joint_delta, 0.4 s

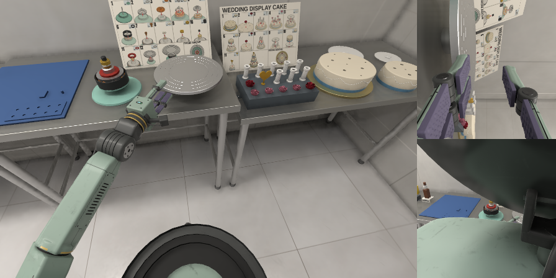R joints -92 63 90 127 121 17 82, 781 44 100, 87 -49 0, 0 0 100, 36. Torso joints 560. Base. Head -10 50. Camera 232 -13 485, 63 -11 -77, -17 -99 0

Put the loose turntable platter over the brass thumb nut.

R589426498422570500517500 B500500500 E500499
